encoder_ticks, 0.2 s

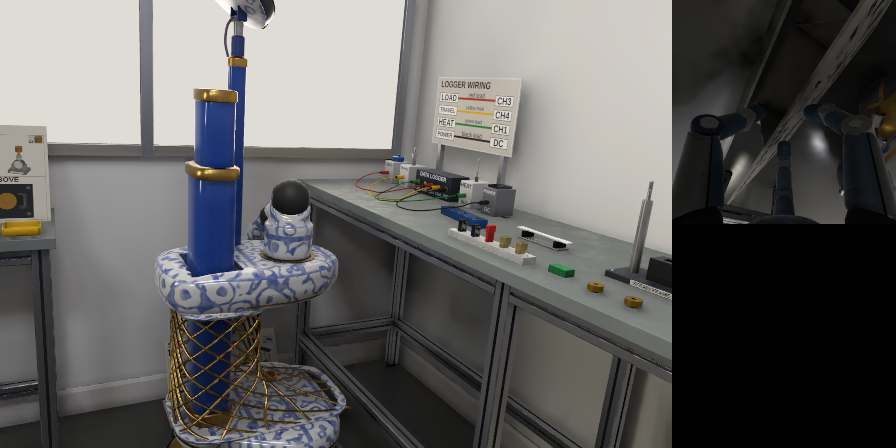R joints -73 107 41 62 97 -39 50, -6 468 260, 0 0 -100, -2 -100 0, 52, tips 0 -34 147, 29 17 146, -30 17 147. Torso joints 325. Base. Camera -535 -1439 1190, 45 86 -23, 89 -44 7
1219,3267,2515,2755,3155,1603,2621,52,0,-34,147,29,17,146,-30,17,147,325,0,0,2048

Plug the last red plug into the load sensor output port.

1214,3286,2507,2742,3145,1617,2629,52,0,-34,147,29,17,146,-30,17,147,325,0,0,2048
